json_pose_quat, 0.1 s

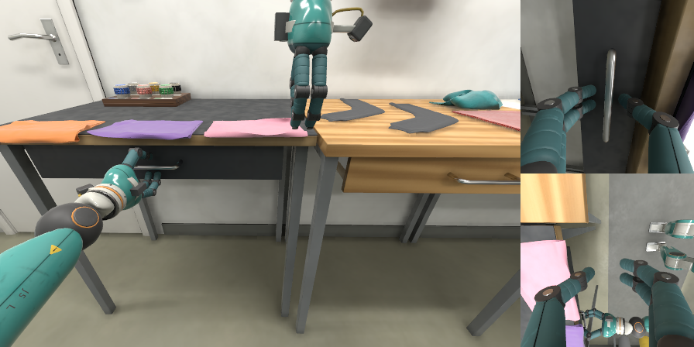R 532 -65 866, 1 1 -100, -100 -4 -1, 35, tips 0 -27 146, 12 26 147, -12 26 147. L 645 273 713, 100 0 -8, 8 0 100, 32, tips 0 25 146, 12 -24 147, -12 -24 146. Base. Head 0 29. Camera 188 0 943, 88 0 -48, 0 -100 0
{"right": {"position": [0.532, -0.065, 0.866], "rotation": [0.006, -0.721, 0.692, -0.001], "gripper": 0.035, "thumb": [0.000, -0.027, 0.146], "index": [0.012, 0.026, 0.147], "middle": [-0.012, 0.026, 0.147]}, "left": {"position": [0.645, 0.273, 0.713], "rotation": [0.479, 0.518, 0.521, 0.480], "gripper": 0.032, "thumb": [0.000, 0.025, 0.146], "index": [0.012, -0.024, 0.147], "middle": [-0.012, -0.024, 0.146]}, "base": [0.000, 0.000, 0.000], "head": [0.000, 0.499]}

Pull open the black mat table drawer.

{"right": {"position": [0.533, -0.065, 0.867]}, "left": {"gripper": 0.025, "thumb": [0.000, 0.020, 0.146], "index": [0.012, -0.018, 0.147], "middle": [-0.012, -0.019, 0.146]}, "head": [-0.002, 0.498]}
